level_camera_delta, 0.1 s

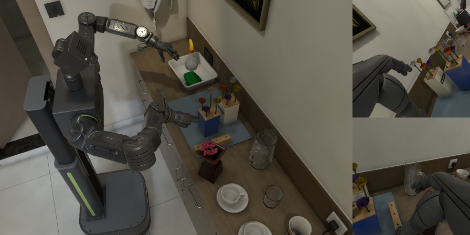R 10 1064 898, 25 78 57, 93 -3 -36, 81, tips 13 -11 103, 20 89 104, 5 90 105, -8 33 56, -17 33 50. L -76 1067 1312, 44 87 -24, -76 50 41, 81, tips 13 11 103, 20 -88 105, 5 -90 105, -8 -34 55, -18 -33 50. Base. Camera 1394, -3 76 65, 100 4 0

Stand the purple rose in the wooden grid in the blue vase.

done
